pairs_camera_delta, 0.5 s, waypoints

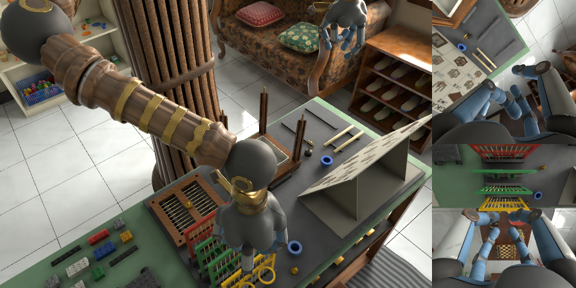R 75 224 708, 8 68 73, 98 6 -16, 36, tips 0 -28 179, 28 0 179, 0 28 179, -28 0 179. L 422 -326 1123, 7 68 73, -65 -52 55, 55, tips 0 37 179, -26 0 114, 0 -37 179, -35 0 179. Base. Camera 973, -7 -68 -73

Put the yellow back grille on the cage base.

R: position x=+6 y=+59 z=+65 grip=+1 thumb thumb_x=+0 thumb_y=+0 thumb_z=+0 index index_x=+0 index_y=+0 index_z=+0 middle middle_x=+0 middle_y=+0 middle_z=+0 ring ring_x=+0 ring_y=+0 ring_z=-1 | L: position x=+0 y=+0 z=+0 grip=+1 thumb thumb_x=+0 thumb_y=+0 thumb_z=+0 index index_x=+0 index_y=+0 index_z=+0 middle middle_x=+0 middle_y=+0 middle_z=+0 ring ring_x=+0 ring_y=+0 ring_z=+0 | base forward=+0 left=+0 turn_left=+0.0
